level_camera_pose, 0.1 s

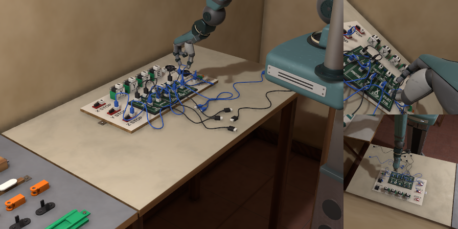R 39 721 1661, 0 100 4, -76 -2 65, 12, tips 16 28 124, 16 65 125, 6 44 74. Base. Camera 867, 0 49 87, 100 1 0
R510680665500600504424498565012t500500500i500500500m500500500 B500500500

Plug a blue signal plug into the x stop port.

R519685658503600506423498563011t500501500
